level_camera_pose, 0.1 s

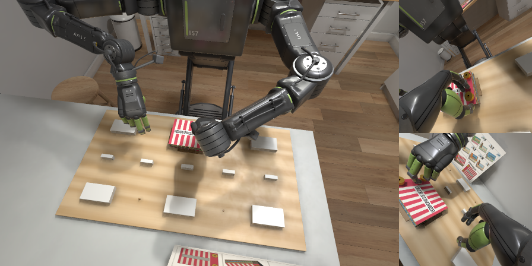R -173 537 383, 0 100 1, 25 1 -97, 36, tips 15 21 125, 24 72 126, 6 72 125, -10 40 66, -21 39 59. L 39 573 336, 0 100 1, 11 1 -99, 36, tips 15 -21 124, 24 -73 125, 7 -72 125, -10 -40 66, -22 -39 60. Base. Camera 636, 1 84 54, 100 -2 0
R457634346500600501525501403036t500500500i500500500m500500500r500500500l500500500 L510643334500600501511501401036t500500500i500500500m500500500r500500500l500500500 B500500500

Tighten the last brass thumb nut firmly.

Ri500500499m500501500l501500499 L510643334500600500520500402036t500501500l501500499
